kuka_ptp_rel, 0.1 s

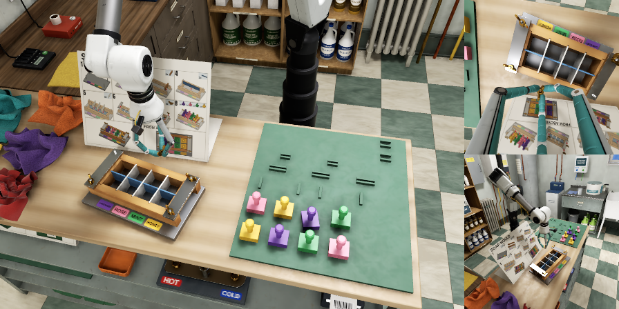R joints 40 139 -94 99 -50 51 -66, 51 -702 130, 0 0 -100, -98 -17 -1, 11, tips 0 -12 199, 8 4 200, -13 8 202. Torso joints 397. Base. Camera 708 -1007 914, -49 42 -76, 70 71 -6

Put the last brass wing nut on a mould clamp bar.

PTP_REL {A1 1.92, A2 0.50, A3 -2.64, A4 -2.79, A5 0.98, A6 0.92, A7 -2.16}
GRIP(0.0)
